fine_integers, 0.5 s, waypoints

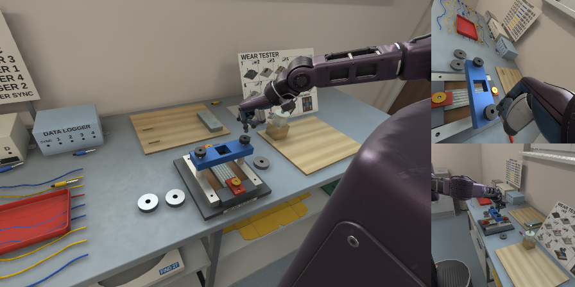R 500 -183 169, 0 0 -100, 75 67 0, 0, tips 18 37 69, 15 39 104, 5 37 63, -8 33 56, -19 33 50. Base. Camera 82 148 514, 69 -39 -61, -44 -90 7
49960,-18309,16893,12820,28637,25,0,1752,3684,6852,1486,3924,10426,492,3667,6311,-824,3328,5606,-1893,3281,5023,0,0,0

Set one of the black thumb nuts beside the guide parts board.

49960,-18314,16878,12821,28633,44,8060,1250,-956,10347,2004,8936,10450,483,8844,10543,-826,3328,5597,-1880,3289,5060,-16,-16,-7
